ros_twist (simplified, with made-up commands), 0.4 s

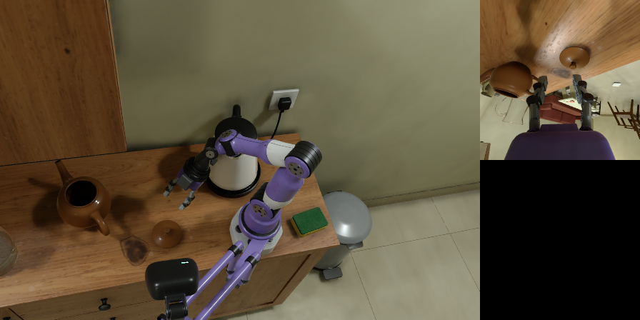R 218 96 121, 22 39 -89, -98 8 -20, 44. Camera -89 544 1165, 18 -53 -83, -84 -52 14

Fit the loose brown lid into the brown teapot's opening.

twist: {linear: {x: -0.026, y: 0.079, z: -0.083}, angular: {x: 0.54, y: 0.41, z: 0.11}}
gripper: {position: 0.044}
